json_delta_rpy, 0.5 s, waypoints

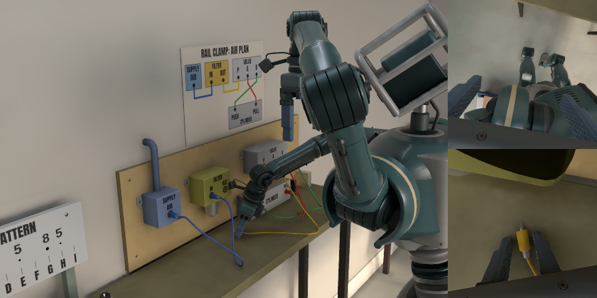R 584 -47 15, 33 15 -93, 42 -91 0, 31. L 199 208 455, 0 0 -100, 0 -100 0, 110. Base. Camera -281 1034 677, 62 -73 -27, -77 -64 -3

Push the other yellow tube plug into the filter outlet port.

{"right": {"position": {"x": 0.0, "y": 0.0, "z": 1.0}, "grip": 0.00}, "left": {"position": {"x": 0.1, "y": 0.0, "z": 0.0}}, "base": {"forward": 0.1, "left": 0.0, "turn_left": 0.0}}
